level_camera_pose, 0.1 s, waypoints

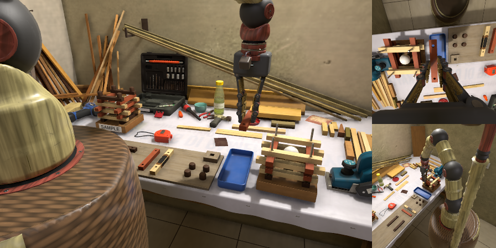R 171 289 718, -1 100 1, -92 -1 40, 19. Base. Camera 503, -1 40 92, 100 3 0
R543572429499600501408499540019 B500500500

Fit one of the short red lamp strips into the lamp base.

R563573423500600501407500536000
